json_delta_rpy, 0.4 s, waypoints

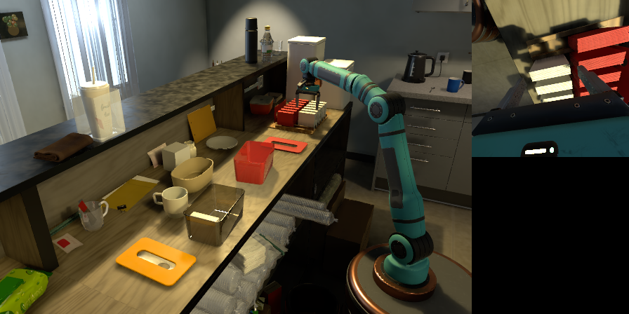R 529 -635 140, 0 0 -100, 95 -30 0, 102. Base. Camera 554 1386 774, 17 -89 -43, -98 -18 -2

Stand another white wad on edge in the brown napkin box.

{"arm": {"position": {"x": -3.1, "y": -9.0, "z": 0.1}, "rotation": {"roll": -0.2, "pitch": 0.2, "yaw": -0.1}}, "base": {"forward": 0.0, "left": -0.2, "turn_left": 0.0}}
